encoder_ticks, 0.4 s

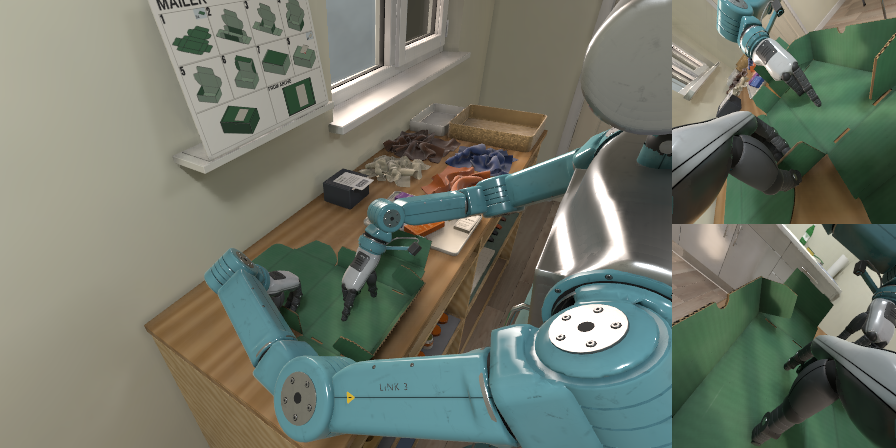R joints 51 22 -60 87 66 -61 -32, 470 -16 15, 1 1 -100, 19 98 2, 61, tips 14 -6 125, 14 95 127, 6 45 63. L joints 61 17 -43 57 76 -77 -72, 577 115 53, 9 0 -100, 2 100 0, 18, tips 15 -29 125, 21 -63 125, 4 -63 125. Torso joints 305. Base. Camera 130 499 686, 49 -65 -58, -82 -57 -6
2627,2297,1369,3041,2796,1351,1689,61,14,-6,125,14,95,127,6,45,63,2737,2242,1561,2700,2908,1167,1227,18,15,-29,125,21,-63,125,4,-63,125,305,0,0,2048

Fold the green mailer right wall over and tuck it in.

2617,2293,1362,3018,2796,1361,1672,46,15,2,127,15,91,128,6,45,63,2742,2238,1562,2689,2909,1167,1222,9,15,-37,122,21,-57,124,4,-59,124,304,0,0,2048
